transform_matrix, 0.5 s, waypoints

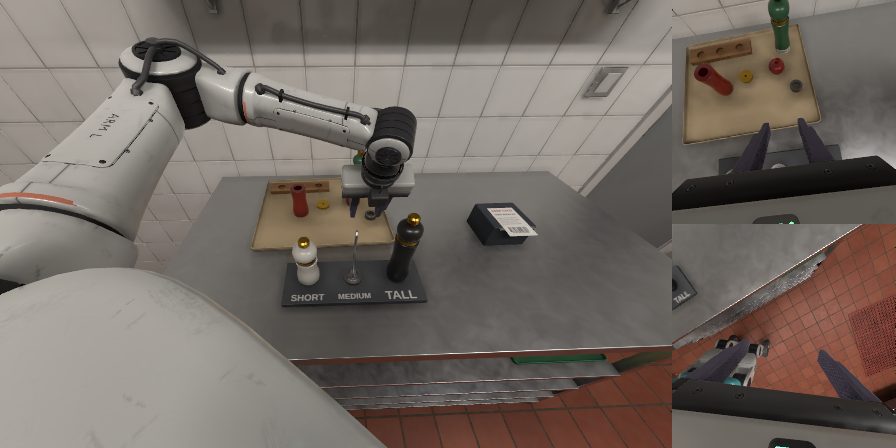R 396 -351 324, 0 0 -100, 0 -100 0, 128. L 528 241 145, 35 28 -89, 62 -79 0, 51. Base. Head 36 43. Camera 137 49 504, 59 43 -68, 59 -81 0
right matrix: 1.000 0.000 0.001 0.396 0.000 -1.000 0.001 -0.351 0.001 -0.001 -1.000 0.324; gripper: 0.128
left matrix: 0.703 0.618 0.352 0.528 0.551 -0.786 0.281 0.241 0.450 -0.004 -0.893 0.145; gripper: 0.051
base: 0.000 0.000 0.000
head: 0.625 0.752

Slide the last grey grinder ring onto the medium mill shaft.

right matrix: 1.000 0.000 0.000 0.396 0.000 -1.000 0.001 -0.351 0.000 -0.001 -1.000 0.324
left matrix: 0.712 0.631 0.308 0.668 0.580 -0.775 0.249 0.292 0.395 0.002 -0.919 0.065
